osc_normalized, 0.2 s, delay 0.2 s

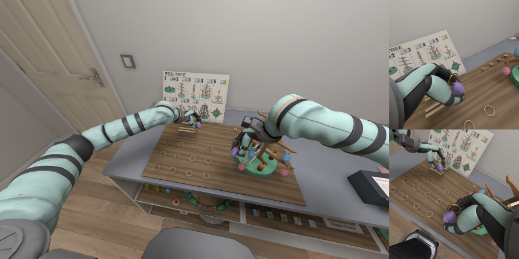R 383 -75 227, -34 35 -87, 93 0 -37, 23, tips 13 21 105, 21 56 105, 5 56 105. L 575 82 154, 4 -52 -85, -99 12 -12, 23, tips 13 -20 104, 20 -55 106, 5 -56 106. Base. Head 10 41. Camera 114 15 582, 70 13 -70, 17 -99 -1

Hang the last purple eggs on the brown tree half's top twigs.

[-0.020, -0.287, 0.118, 0.047, -0.037, 0.105, 0.80, 0.000, 0.000, 0.000, 0.000, 0.000, 0.000, 0.000, 0.000, 0.000, 0.005, -0.279, 0.105, 0.008, 0.030, 0.117, 0.80, 0.000, 0.000, 0.000, 0.000, 0.000, 0.000, 0.000, 0.000, 0.000, 0.000, 0.000, 0.000, 0.000, 0.000]
